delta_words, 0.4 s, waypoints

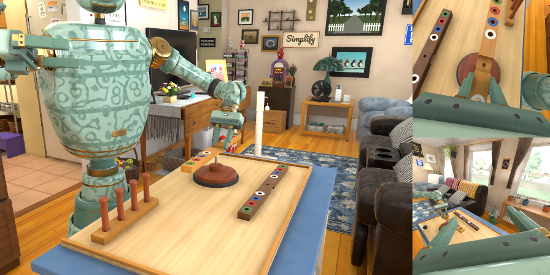R -289 18 694, 98 7 21, 22 -34 -92, 110. L 51 329 1070, -25 82 -52, -91 0 42, 33. Base. Camera 1230, 0 27 96, 100 -1 0

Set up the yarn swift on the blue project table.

R right 0 L right 1 down 11 away 1 close 33 B500500500
